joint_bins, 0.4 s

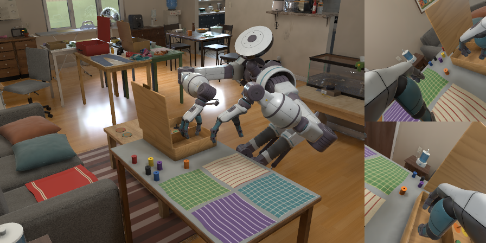R joints 129 -1 -87 94 56 -86 80, 684 324 122, -1 -1 -100, 97 26 -1, 44, tips 21 26 153, 30 90 155, 5 90 155. L joints 30 72 40 114 76 -91 12, 583 594 219, 0 0 -100, -100 0 0, 119, tips 21 13 152, 30 -130 154, 6 -130 154. Torso joints 262. Base. Camera 1130 1917 915, -22 -89 -40, -97 25 -3

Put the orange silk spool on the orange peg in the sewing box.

129 91 127 73 128 134 121 101 128 127 128 128 129 128 128 129 128 128 128 128 128 128 128 128 255 128 128 128 128 128 128 128 128 128 128 128 128 128
